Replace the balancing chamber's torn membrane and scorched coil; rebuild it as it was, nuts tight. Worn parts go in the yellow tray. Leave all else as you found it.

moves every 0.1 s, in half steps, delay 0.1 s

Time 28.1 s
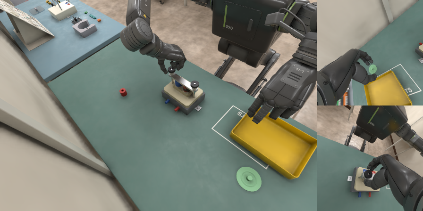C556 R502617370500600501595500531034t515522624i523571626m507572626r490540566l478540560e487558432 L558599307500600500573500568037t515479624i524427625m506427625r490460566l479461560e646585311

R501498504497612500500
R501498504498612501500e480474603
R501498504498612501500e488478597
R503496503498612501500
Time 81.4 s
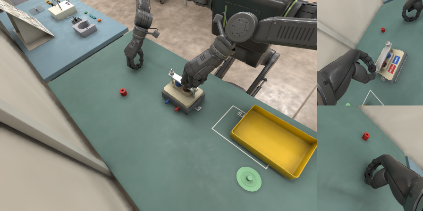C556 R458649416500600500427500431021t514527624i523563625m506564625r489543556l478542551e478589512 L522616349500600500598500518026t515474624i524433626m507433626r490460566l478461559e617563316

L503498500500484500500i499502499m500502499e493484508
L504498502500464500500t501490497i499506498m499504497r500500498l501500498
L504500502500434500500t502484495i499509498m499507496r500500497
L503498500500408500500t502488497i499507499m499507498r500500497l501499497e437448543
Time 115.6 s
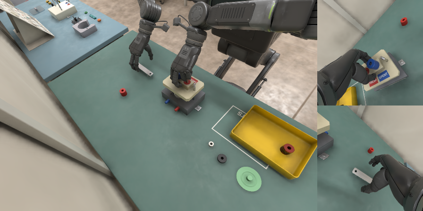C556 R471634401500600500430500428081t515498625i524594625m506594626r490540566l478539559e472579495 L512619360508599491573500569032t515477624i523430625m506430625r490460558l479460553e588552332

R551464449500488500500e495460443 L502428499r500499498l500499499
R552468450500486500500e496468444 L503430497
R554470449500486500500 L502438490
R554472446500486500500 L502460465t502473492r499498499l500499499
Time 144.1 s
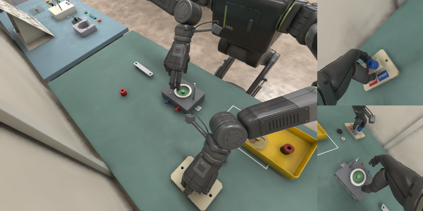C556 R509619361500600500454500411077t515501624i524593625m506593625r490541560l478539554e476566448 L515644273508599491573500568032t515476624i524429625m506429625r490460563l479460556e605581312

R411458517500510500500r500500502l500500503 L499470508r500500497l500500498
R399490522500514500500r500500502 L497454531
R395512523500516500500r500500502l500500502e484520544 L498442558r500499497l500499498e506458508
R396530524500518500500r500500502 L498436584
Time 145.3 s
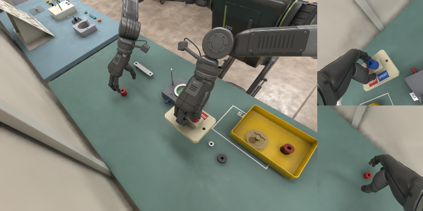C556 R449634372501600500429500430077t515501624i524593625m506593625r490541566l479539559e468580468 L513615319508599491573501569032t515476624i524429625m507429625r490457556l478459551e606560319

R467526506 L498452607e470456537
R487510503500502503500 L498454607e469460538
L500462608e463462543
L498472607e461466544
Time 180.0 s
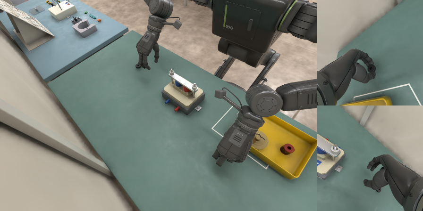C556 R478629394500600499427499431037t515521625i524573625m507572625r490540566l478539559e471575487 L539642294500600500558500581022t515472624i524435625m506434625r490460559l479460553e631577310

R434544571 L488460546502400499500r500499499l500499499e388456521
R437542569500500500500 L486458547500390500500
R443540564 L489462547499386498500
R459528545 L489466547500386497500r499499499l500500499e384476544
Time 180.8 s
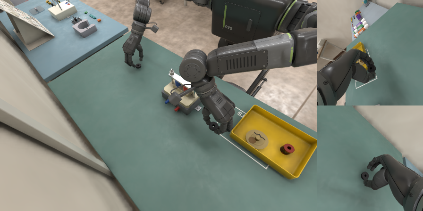C556 R457643416500600499427500431037t515521625i524573625m507572625r490540566l478539559e478590513 L533628313500600499422500562022t515472624i524435625m506434625r490458556l478459551e589561325

L489468547500386500500e447498540
L489468547501388502500e460488537
R503496500 L488466548501386502500
L488468548501386502500e507510487
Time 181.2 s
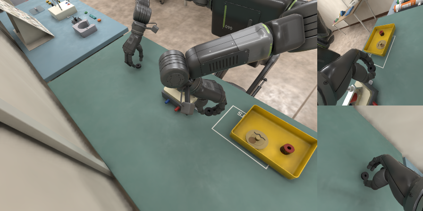C556 R458643416500600500427500431037t515521625i524573625m507572625r490540566l478539559e478590513 L529620324500600499404500473022t515472624i524435625m506434625r490458556l478459551e577559335

L489470547501388502500e533518461
L489470547501388502500e554502459
L489472550501386502500e566480467
L487472551501384502500e581466473
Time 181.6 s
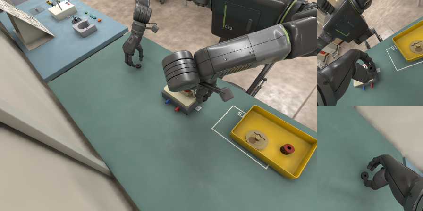C556 R458643416500600500427500431037t515521625i524573625m507572625r490540566l478539559e478590513 L527615333501600499445500417022t515472624i524435625m506434625r490458556l478459551e584560329

L487476551501384502500t504480494r500499500e589464477
L489480547501388504500e596468479
L491490540501396504500e585468491
L492496532501412504500e570472498
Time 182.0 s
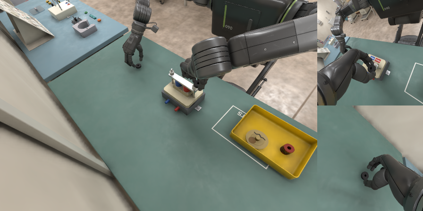C556 R458643416500600499427500431037t515521625i524573625m507572625r490540566l478539559e478590513 L524610344501600499524499403022t516472624i524435625m506434625r490457556l478459551e601553325

L495506522501430502500e551482500
L499508511501452502500e533494496
L501508504500470503500t501481494e520496499
L501502502500486503500
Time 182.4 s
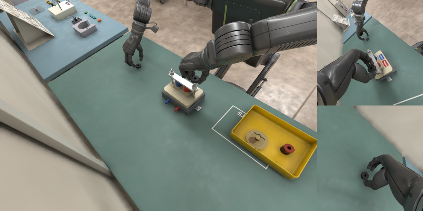C556 R458643416500600500427500431037t515521625i524573625m507572625r490540566l478539559e478590513 L522611349501600500571500430022t516472624i524435625m506435625r490457556l478459551e613548325

hold
hold
hold
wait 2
R506496498 L506500498
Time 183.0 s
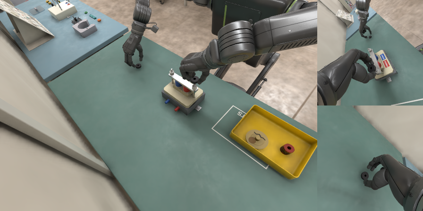C556 R458643416500600500427500431037t515521625i524573625m507572625r490540566l478539559e478590513 L522612349500600500574500433022t516472624i524435625m506434625r490457556l478459551e613548325

hold
hold
hold
R503512500 L504502499
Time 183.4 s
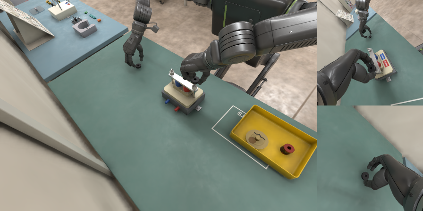C556 R458643416500600500427500431037t515521625i524573625m507572625r490540566l478539559e478590512 L522612349500600500574500433022t516472624i524435625m506434625r490457556l478459551e614548325

R503524500 L504506499
R503528500 L504508499
R503524500 L503508500
L503508500
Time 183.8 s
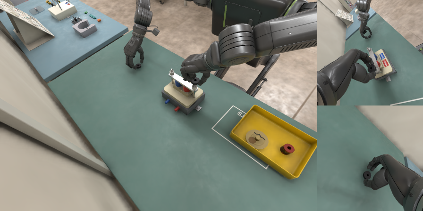C556 R458647416500600500427500431037t515521625i524573625m507572625r490540566l478539559e478590512 L522613349500600500574500433022t516472624i524435625m506434625r490457556l478459551e614548324

R503502500 L503508500
L503510500
L503510500
hold
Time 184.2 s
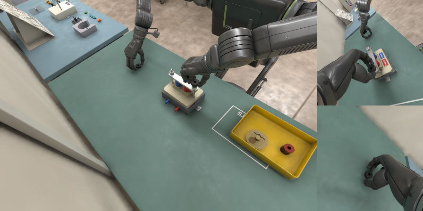C556 R458649416500600500427500431037t515521625i524573625m507572625r490540566l478539559e478591512 L522616349500600500574500433022t516472624i524435625m506434625r490457556l478459551e613549324

hold
L504500499500510500500t501482495m499508497
L504500499500524500500t501484496i499509498
L504500499500544500500t501485496i499508498m500507498
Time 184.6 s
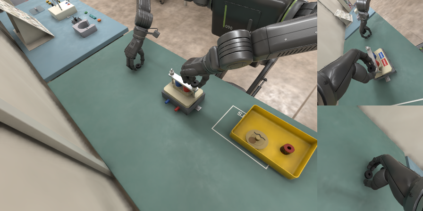C556 R458649416500600500427500431037t515521625i524573625m507572625r490540566l478539559e478591512 L522616349500600500572500431022t516472624i524435625m506434625r490457556l478459551e613550323

L503500500500562500500t501487497m500506498
L503500500500584500500
L503500500500602500500t501488497i499507498m500506498
L503500500500610500500
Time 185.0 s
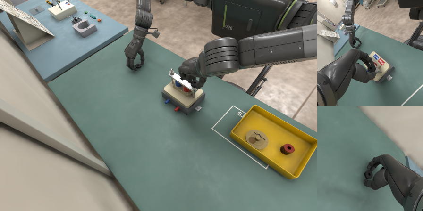C556 R458649416500600500427500431037t515521625i524573625m507572625r490540566l478539559e478591512 L522616349500600500536500407022t515472624i524435625m506434625r490457556l478459551e604558321

L503500500500612500500e398530533
L504500499500614500500
L504500499499614498500t501488497m500505498
L503500500499610498500e427506553
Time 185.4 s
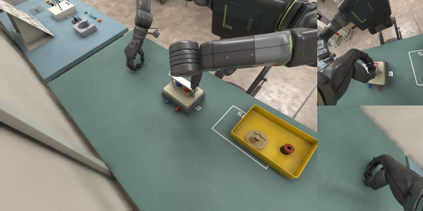C556 R458649416500600500427500431037t515521625i524573625m507572625r490540566l478539559e478591512 L522616349499600501457500410022t515472624i524435625m506434625r490457556l478459551e585565326

L503500500499608498500e442474565
L504500502500610500500e456444576
L504500502498612501500e475440568
L506500501497612500500
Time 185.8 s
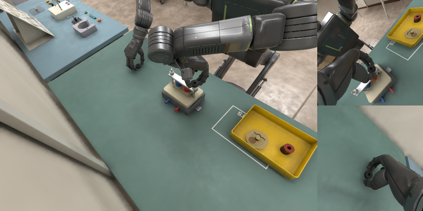C556 R458649416500600500427500431037t515521625i524573625m507572625r490540566l478539559e478591512 L522617349500600501405500468022t515473624i524436625m506435624r490457556l478459551e572560339

L504500499499610498500e502472522
L504500499500612500500
L504500499500614500500
L504500499498612501500
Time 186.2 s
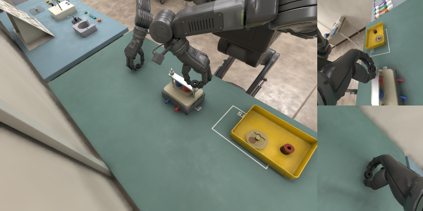C556 R458649416500600500427500431036t515521625i524573625m507572625r490540566l478539559e478591512 L522617349500600501412500547022t516473624i524436625m506435624r490457556l478459551e573552344

L504500499498610501500t499487497i499505499m500503500e548476477
L504500499500612500500
L504500499500614500500
L504500499501612502500e574502448
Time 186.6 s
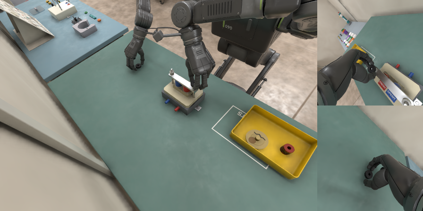C556 R458649416500600500427500431036t515521625i524573625m507572625r490540566l478539559e478591512 L522617349501600500475500597023t516473624i524436625m506435625r490457556l478459551e583548339

L506500501501610502500
L506500501501610502500
L504500499501612502500e589540439
L504500499501610502500
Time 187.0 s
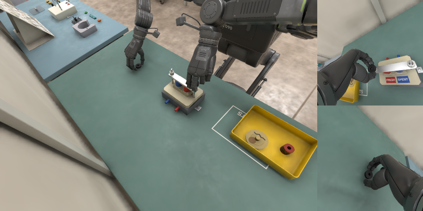C556 R458649416500600499427500431036t515521625i524573625m507572625r490540566l478539559e478591512 L522617349501600500553499585022t516472624i524435626m506435625r490457556l478459551e600551326

L504500499500606503500
L504500499500572503500t498489497i498507498m500504498
L504500499501530502500
L503500500501506502500
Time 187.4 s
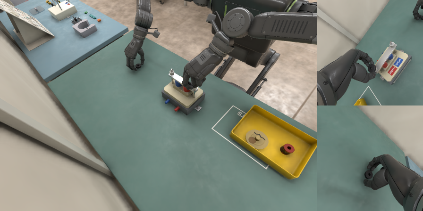C556 R458649416500600500427500431036t515521625i524573625m507572625r490540566l478539559e478591512 L522617349500600499595500530022t516472624i524434626m506434625r490457556l478459551e614561317

hold
hold
L503498497t499491498
L503498497502498499500t500496499i500503499m500502499
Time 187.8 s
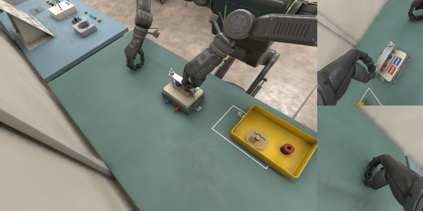C556 R458649416500600500427500431036t515521625i524573625m507572625r490540566l478539559e478591512 L522617349500600499596501528022t515472624i524435625m506434625r490457556l478459551e615561316

L503496497500486500500t500501500i500499500m500499500
L503496500500470500500t500501500i500499500e486474514
L503496500500438500500t500502500i499498500m500498500
L501496502500408500500t500502500i499498500m500497500
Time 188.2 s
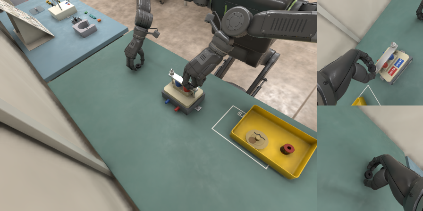C556 R458649416500600500427500431036t515521625i524573625m507572625r490540566l478539559e478591512 L522617349500600500591500542026t515474624i524433626m506433625r490457556l478459551e614559318

L501496502500394500500t500504500i500497500m500496500e417450556
L501496502500392500500i500497500m500498500
L503498500498392501500m500499500r500501502l500501501
L503498500498392501500r500500504l501502505e416482562
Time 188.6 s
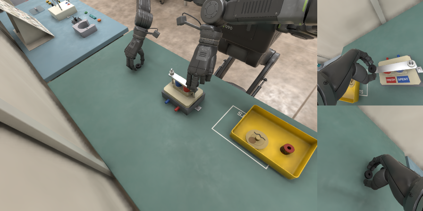C556 R458649416500600500427500431036t515521625i524573625m507572625r490540566l478539559e478591512 L522616349500600500536500593033t515477624i523429626m506430625r490457556l478459551e598550328

L503498500500394500500m500499500r500501504l500501504
L503498500500392500500r500503504l501501503
L501498502500392500500r500502504l500500502e436514541
L503498500500392500500r500501505
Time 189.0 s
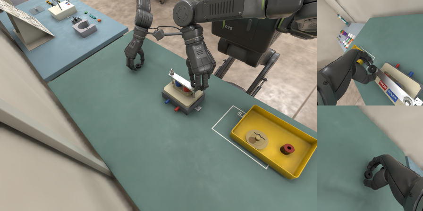C556 R458649416500600500427500431036t515521625i524573625m507572625r490540566l478539559e478591512 L522616349500600500458500591034t515478624i523429626m506429625r490460561l478460555e582548339

L503498500500394500500l500500502
L503500500500394500500e463528514
L502500499500392500500l501500502
L504498499500394500500e483522498
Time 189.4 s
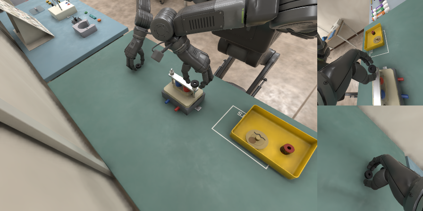C556 R458649416500600500427500431036t515521625i524573625m507572625r490540566l478539559e478591512 L522616349500600500403501525034t515478624i523429626m506429625r490460566l478461558e572554344

L504498499501394502500
L503498500501394502500l500500501
L503500500500392500500
L504498499500392500500e539510453
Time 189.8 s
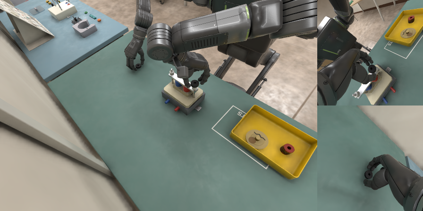C556 R458649416500600500427500431036t515521625i524573625m507572625r490540566l478539559e478591512 L522616349500600500410500457034t515478624i523429626m506429625r490460566l479461559e572557341

L504498499500394500500e559514440
L504498499500392500500
L504498499500392503500
L504496502500392503500
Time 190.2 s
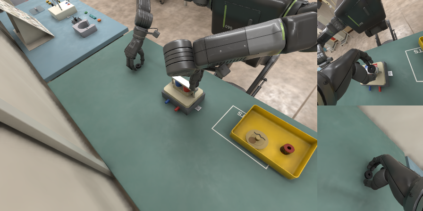C556 R458649416500600500427500431036t515521625i524573625m507572625r490540566l478539559e478591512 L522617349501600500467500406034t515478624i523429626m506429625r490460566l478461559e583559330

L504496502500392500500e593474472
L503498500500392500500
L503498500500392503500e591472489
L504496502498402504500e582476493
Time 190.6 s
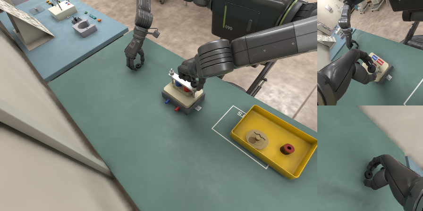C556 R458649416500600500427500431037t515521625i524573625m507572625r490540566l478539559e478591512 L522617349501600500545500411034t515478624i523429626m506429625r490460566l478461559e602552325

L504496502500440503500
L503496500500476503500
hold
hold
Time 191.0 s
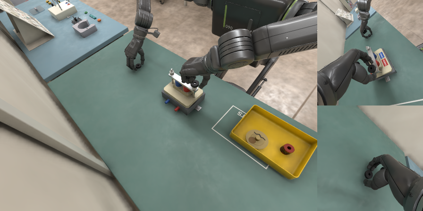C556 R458649416500600500427500431037t515521625i524573625m507572625r490540566l478539559e478591512 L522616349500600500575500434034t515478624i523429626m506429625r490460566l478461559e613549324

Lt500497500i500504500m500502500
L504498502t500495500i500506500m500504500
Li500506500m500504500
Lt500496500i500506500m501504500
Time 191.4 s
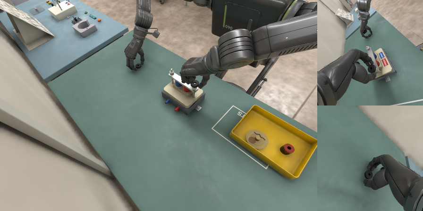C556 R458649416500600500427500431037t515521625i524573625m507572625r490540566l478539559e478591512 L522616349499600500575500433027t515474624i523433626m506431625r490460566l478461559e613548325

Lt500501500i500501500m501505500
L503498500500502500500t499500500i500502499m501500500
L504498499500514500500t500494499i500504499m500501499
L504500499500532500500t501489497i499506498m499503498r500500497l501500498
L503500500500562500500t501490498
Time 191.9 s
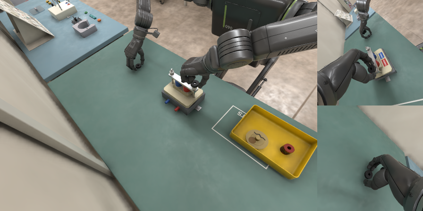C556 R458649416500600500427500431037t515521625i524573625m507572625r490540566l478539559e478591512 L522616349500600500572500430025t515474625i524435626m507433625r490460566l478461559e613549324

L503498500500590500500i499507499m500505499r500500497l501500497
L502498499500606500500t500491498r500500497
L502498499500608500500t500489497i500507498l501500498
L503500500499608498500t500488497i499508498m500505498r500500497l500500498
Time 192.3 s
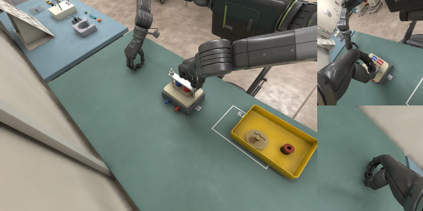C556 R458649416500600500427500431037t515521625i524573625m507572625r490540566l478539559e478591512 L522616349499600500521500402023t516472624i524435626m506434625r490460562l479460556e600560321

L503500500499608498500t500487497m499506498l500500498
L503498500499606498500r500499497l500500498e415514548
L503500500500608500500r500499497l500499498
L503500500497610500500m500505498l500499498e438484560
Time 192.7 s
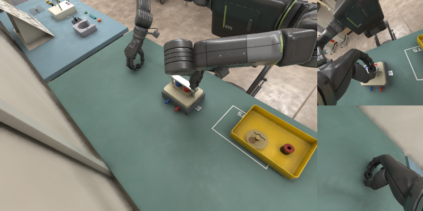C556 R458649416500600500427500431037t515521625i524573625m507572625r490540566l478539559e478591512 L522616349500600501446500416023t516472624i524436626m506434625r490460559l479460554e582565328

L504498502497610500500e452450574
L504498502497608500500r500499499l500499499e466438576
L503500500499606498500
L504498499500608500500e500468528
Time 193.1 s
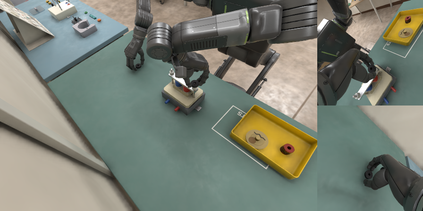C556 R458649416500600500427500431037t515521625i524573625m507572625r490540566l478539559e478591512 L522616349500600501401500490023t517473625i524436626m506435625r490459557l478459552e571557343

L504498499498610501500m500504499r499499499
L506498501498608501500
L504498502498608501500
L504500499498610501500e543472483
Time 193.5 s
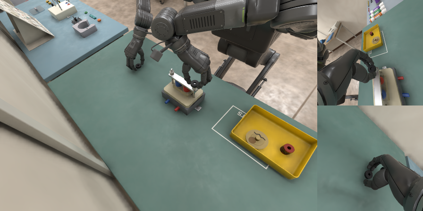C556 R458649416500600500427500431037t515521625i524573625m507572625r490540566l478539559e478591512 L522616349501600501417500556023t517473625i524436626m506435625r490458556l478459551e574552344

L504500499498610501500
L506498501498608501500t498487496r500499500
L504500499501610502500
L504500499501610502500e578500447
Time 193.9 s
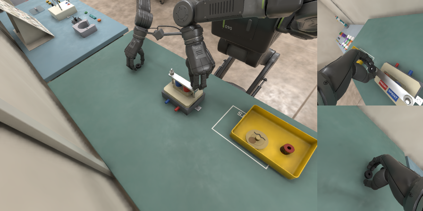C556 R458649416500600499427500431037t515521625i524573625m507572625r490540566l478539559e478591512 L522616349501600500481500598022t517473625i524435626m506434625r490458556l478458551e584548338

L506498501500610503500
L506498501498608501500
L506500501500610500500
L506500501501608502500e583548446
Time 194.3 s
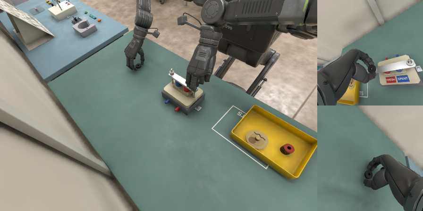C556 R458649416500600500427500431037t515521625i524573625m507572625r490540566l478539559e478591512 L522616349501600499565500576022t516473624i524436626m506434625r490457556l478458551e605553323

L504498499501600502500
L504498499500566503500
hold
L504498499
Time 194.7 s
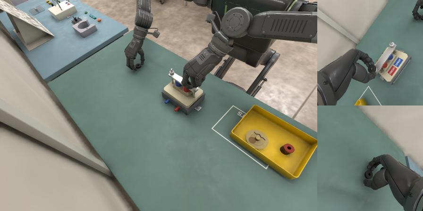C556 R458649416500600500427500431037t515521625i524573625m507572625r490540566l478539559e478591512 L522617349501600499595500530023t516473624i524435626m506434625r490457556l478458551e614560317

hold
Lt499490498i499506498m500504499
Lt500496499i500502499m500501499
Lt500501500i500499500m500499500
L504498499501488502500t500501500i500499500m500499500
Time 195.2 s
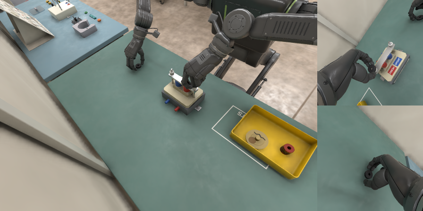C556 R458649416500600500427500431037t515521625i524573625m507572625r490540566l478539559e478591512 L522617349500600499596500528023t516473624i524435626m506434625r490457556l478458551e615561317

L504498499501472502500t499502500i500498500m500498500
L504498502502442499500t499502500i500498500m500497500
L503498503502412499500t500504500i499495500m500495500r500500501l500500501e437446546
L501498502500396500500t500503500i499494499m500497500r500501502
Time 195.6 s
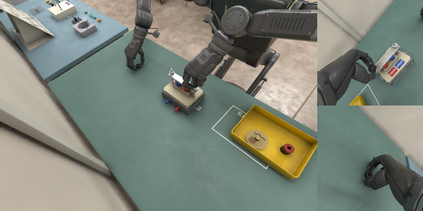C556 R458649416500600500427500431037t515521625i524573625m507572625r490540566l478539559e478591512 L522617349500600500588500548028t516475624i524432626m506432625r490457556l478458551e611557319

L501498502498392501500i499496499r500502506l501502505
L503500500497392500500i500499500r500501504l501501503
L503498500499390498500i500501500l500501502e415480563
L503498500500392500500r500500502l501502503
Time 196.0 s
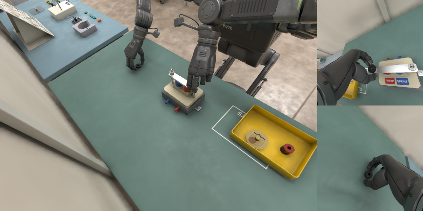C556 R458649416500600500427500431037t515521625i524573625m507572625r490540566l478539559e478591512 L522617349500600500528500596035t516478624i523427625m506429625r490459561l478460555e594548331

L503498500500392500500
L503498500500392500500r500500502
L503498500500392500500r500500502l500500501e445518534
L503500500500392500500r500500502l500499501
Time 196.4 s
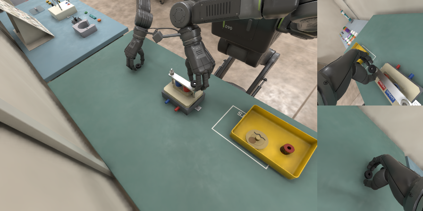C556 R458649416500600500427500431037t515521625i524573625m507572625r490540566l478539559e478591512 L522616349500600500451500587034t516478624i523428625m506429625r490459563l479462558e579549341

L504498499500392500500
L504500499500392500500r500500501l500499501
L503498497500394500500r500501501e483524498
L502498499500394500500
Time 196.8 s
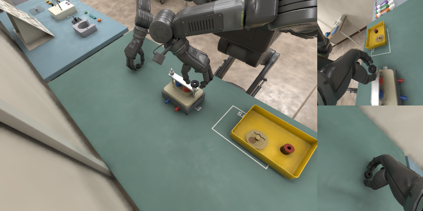C556 R458649416500600500427500431037t515521625i524573625m507572625r490540566l478539559e478591512 L522617349500600500403500526034t516478624i523428625m506429625r490459565l479461559e572555344

L503498500498394501500
L504498499500394500500
L504498499501392502500
L503500500501392502500e555510443
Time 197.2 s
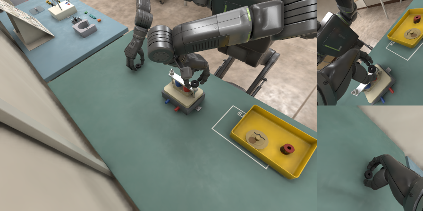C556 R458649416500600500427500431037t515521625i524573625m507572625r490540566l478539559e478591512 L522617349501600500413500450034t516478624i523428625m506429625r490460566l478461560e573558340

L503498500498392501500e569508439
L504498499500394500500
L504496502501392502500
L504496502500394503500
